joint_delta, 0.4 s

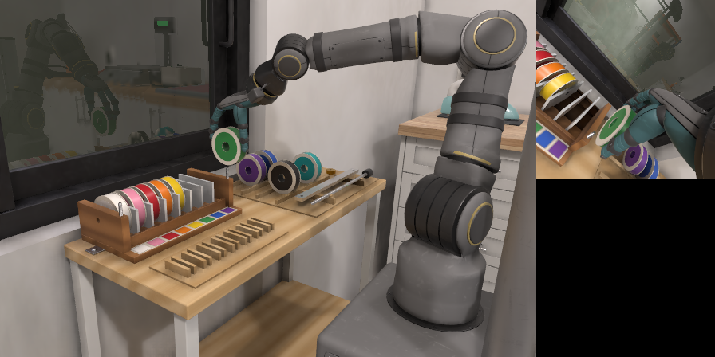R joints -72 -26 -58 115 -48 37 35, 491 7 131, 18 -1 -98, 98 0 18, 70, tips 13 -4 105, 18 78 106, 4 79 105. Torso joints 424. Base. Camera -76 667 322, 55 -78 -30, -81 -58 2

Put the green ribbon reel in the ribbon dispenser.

R540702584501389331783485t501515502i500490501m500494500 B500500500
